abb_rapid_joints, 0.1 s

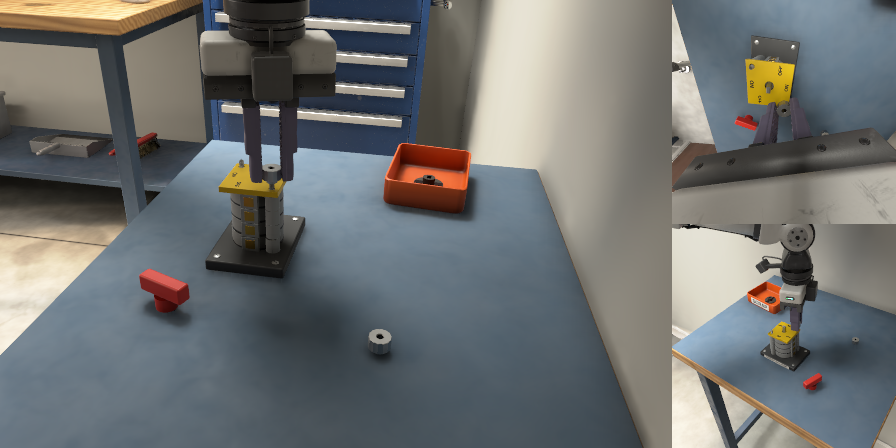R joints -12 109 102 93 71 77 -163, 696 -297 105, 0 0 -100, 100 -6 0, 18. Torso joints 610. Camera 627 -784 322, 23 84 -49, 97 -25 3
MoveAbsJ [-12.4,109.0,102.4,93.5,71.5,77.1,-163.3], vmax, fine, tool0;
g_MoveTo 17.9;
Set_torso [609.7];

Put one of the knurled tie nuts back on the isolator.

MoveAbsJ [-12.3,108.6,102.9,93.6,71.9,76.6,-163.5], vmax, fine, tool0;
g_MoveTo 0.4;
